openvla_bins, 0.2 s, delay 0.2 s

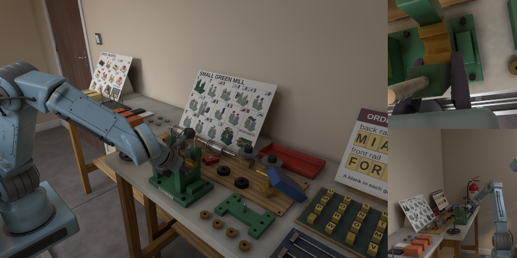R -26 117 729, 51 42 75, 71 30 -64, 31. Base. Camera 1369, -1 -91 -42

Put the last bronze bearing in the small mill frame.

128 132 129 128 128 128 0 128 128 128
